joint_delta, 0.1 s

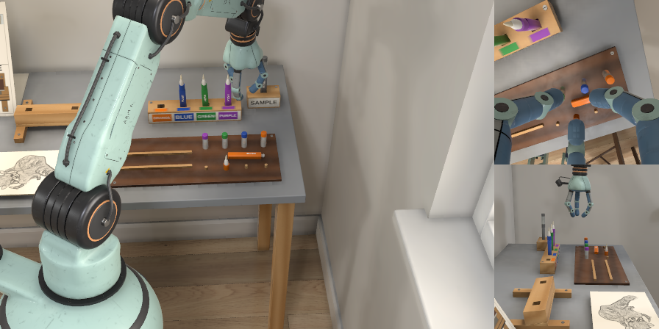R joints 6 30 82 2 57 107, 555 -62 968, 4 0 -100, -41 -91 -2, 31, tips 0 -23 146, 20 12 147, -21 12 146. Torso joints 250. Base. Camera -658 -606 2015, 65 29 -70, 41 -91 1

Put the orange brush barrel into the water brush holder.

R541458584507454610500t500500500i500500500m499500500 B500500500
